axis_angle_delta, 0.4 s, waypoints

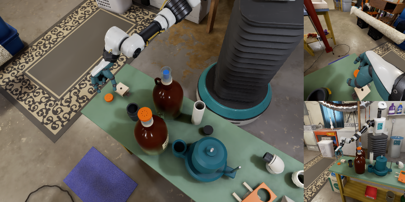R 551 -678 125, 43 20 -88, 24 -97 -10, 37, tips 15 11 124, 15 82 126, 7 44 74, -10 40 66, -21 39 60. Base. Camera 923 -320 817, -44 -19 -88, -21 97 -11

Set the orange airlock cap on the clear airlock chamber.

position: -3.5 -3.1 -8.4; rotation: -0.29 -0.35 -0.89 16.9; gripper: 3.7; thumb: 0.0 0.0 0.0; index: 0.0 0.0 0.0; middle: 0.0 0.0 0.0; ring: 0.0 0.0 0.0; little: 0.0 0.0 0.0
base: 0.0 0.0 0.0
